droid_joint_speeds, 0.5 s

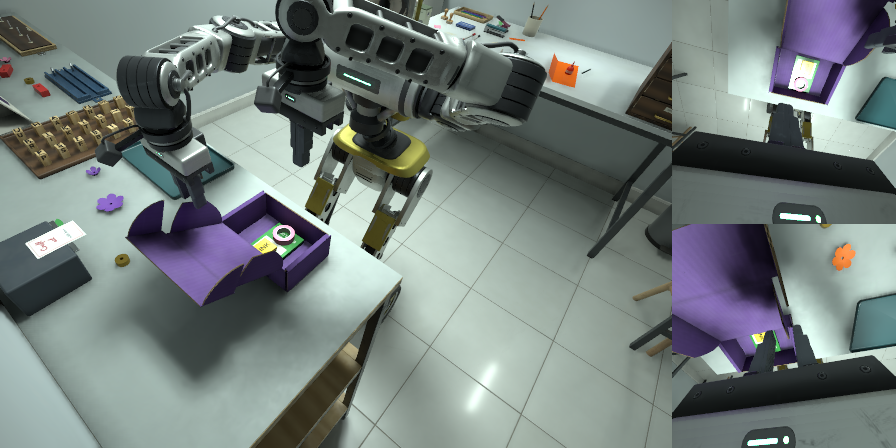R joints 107 -8 -101 25 -68 104 -145, 562 -28 169, -9 0 -100, -4 -100 0, 25. L joints 125 26 -97 79 -61 105 -128, 453 120 268, 0 0 -100, -4 -100 0, 0. Torso joints 326. Base. Camera 820 420 618, -59 -36 -72, -59 80 9

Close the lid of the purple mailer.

[-0.02, 0.21, -0.01, 0.49, -0.03, -0.20, 0.23, 0.77, 0.00, 0.00, 0.00, 0.00, 0.00, 0.00, 0.00, 1.00, 0.000, 0.000, 0.000, 0.000]
